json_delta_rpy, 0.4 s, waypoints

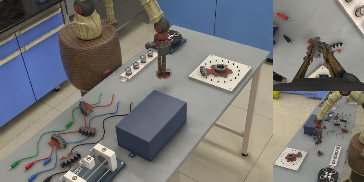R 504 205 103, -1 -1 -100, -91 42 0, 27. Base. Camera 1888 -788 1304, -68 40 -62, 55 83 -7

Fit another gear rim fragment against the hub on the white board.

{"arm": {"position": {"x": 22.2, "y": 146.7, "z": -0.2}, "rotation": {"roll": 0.4, "pitch": -0.4, "yaw": -8.4}, "grip": 0.16}, "base": {"forward": 0.1, "left": 0.1, "turn_left": 0.0}}
